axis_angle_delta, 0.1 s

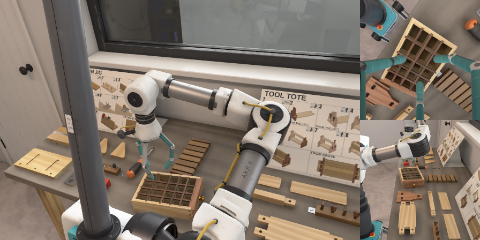R 386 93 152, 1 0 -100, 98 21 1, 62, tips 0 -38 199, 32 18 199, -32 18 199. Base. Camera -216 -365 831, 73 41 -55, 44 -89 -9

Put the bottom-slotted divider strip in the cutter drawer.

position: 0.0 0.0 2.6; rotation: -0.26 0.96 0.04 0.3; gripper: 6.9; thumb: 0.0 -0.3 0.0; index: 0.3 0.2 0.0; middle: -0.3 0.2 0.0
base: 0.0 0.0 0.0
